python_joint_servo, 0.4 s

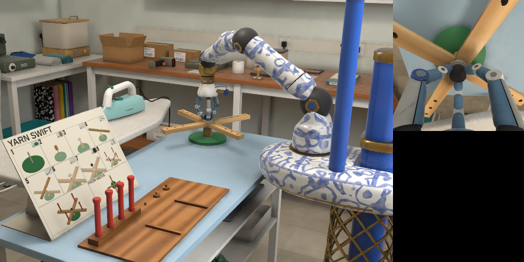R joints 0 50 -37 75 30 65 -102, 577 -206 891, -2 -1 -100, 46 89 -2, 24, tips 0 -21 146, 17 10 145, -16 9 146. Torso joints 503. Base. Camera -321 1633 1465, 44 -85 -30, -89 -46 2
arm.servo_j([-0.004, 0.881, -0.649, 1.316, 0.519, 1.134, -1.784])
arm.gripper.move(0.024)
arm.move_thumb(0.000, -0.021, 0.146)
arm.move_index(0.017, 0.010, 0.145)
arm.move_middle(-0.016, 0.009, 0.146)
torso.move(0.503)
base.move(0.000, 0.000, 0.000)

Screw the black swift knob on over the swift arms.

arm.servo_j([-0.088, 0.938, -0.830, 1.330, 0.698, 1.183, -0.951])
arm.gripper.move(0.009)
arm.move_thumb(0.000, 0.001, 0.134)
arm.move_index(-0.009, -0.008, 0.128)
arm.move_middle(0.007, -0.008, 0.130)
